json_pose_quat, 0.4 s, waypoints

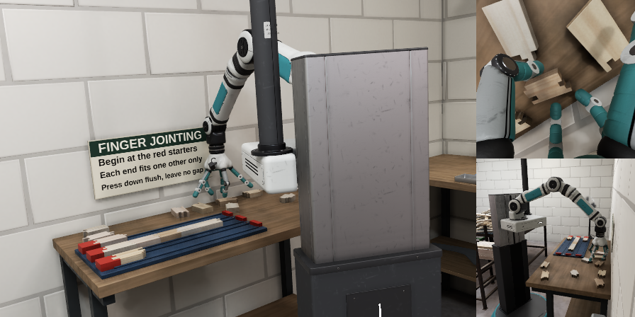R 666 222 55, 0 0 -100, 96 28 0, 60, tips 0 -38 146, 113 -36 129, 23 30 147, -22 31 147, -111 -36 131. Base. Camera -995 413 439, 98 -16 -15, -17 -98 -7
{"arm": {"position": [0.666, 0.222, 0.055], "rotation": [0.001, 0.599, 0.801, -0.001], "gripper": 0.060, "thumb": [0.000, -0.038, 0.146], "index": [0.113, -0.036, 0.129], "middle": [0.023, 0.030, 0.147], "ring": [-0.022, 0.031, 0.147], "little": [-0.111, -0.036, 0.131]}, "base": [0.000, 0.000, 0.000]}

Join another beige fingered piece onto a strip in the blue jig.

{"arm": {"position": [0.685, 0.198, 0.054], "rotation": [0.000, 0.668, 0.744, 0.001], "middle": [0.023, 0.031, 0.147], "little": [-0.114, -0.037, 0.128]}}
